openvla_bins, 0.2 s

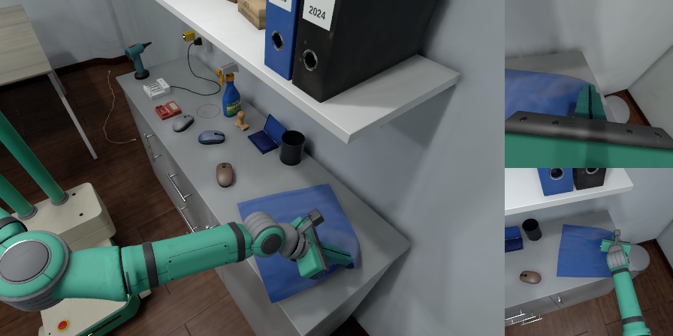R 234 227 743, 78 34 53, 15 71 -69, 3. Camera 779, 0 -67 -74

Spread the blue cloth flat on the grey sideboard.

128 128 127 128 128 127 0
